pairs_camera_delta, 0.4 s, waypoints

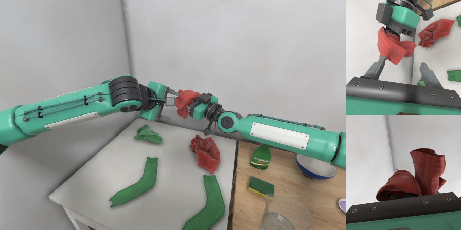R 45 -79 643, -70 -49 52, -71 46 -52, 4. L -7 -33 579, 52 9 85, -31 95 9, 80. Base. Head 12 30. Camera 1407, 0 -86 -50

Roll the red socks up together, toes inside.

R: position x=+8 y=-5 z=+9 rotation rx=-10.3 ry=-3.7 rz=+6.2 grip=+1 | L: position x=+0 y=+0 z=+0 rotation rx=+0.1 ry=+0.1 rz=-0.4 | base forward=+0 left=+0 turn_left=+0.0 | head pan=+0.0 tilt=+0.1
